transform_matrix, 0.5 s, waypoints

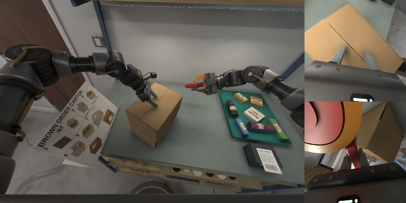R 639 -242 1121, 23 85 -47, -80 -11 -58, 22. L 553 -18 1099, 1 -58 -82, -100 -1 0, 56. Base. Head 0 49. Camera 127 -1 1584, 65 0 -76, 0 -100 0
right matrix: 0.549 -0.805 0.227 0.639 -0.509 -0.106 0.854 -0.242 -0.663 -0.584 -0.468 1.121; gripper: 0.022
left matrix: 0.005 -1.000 0.007 0.553 -0.816 -0.008 -0.578 -0.018 0.578 -0.003 -0.816 1.099; gripper: 0.056
base: 0.000 0.000 0.000
head: -0.001 0.861

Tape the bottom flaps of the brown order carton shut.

right matrix: 0.327 -0.841 0.431 0.687 -0.177 0.394 0.902 -0.173 -0.928 -0.372 -0.020 1.187; gripper: 0.000
left matrix: 0.005 -1.000 0.008 0.554 -0.819 -0.009 -0.573 -0.017 0.573 -0.003 -0.819 1.094
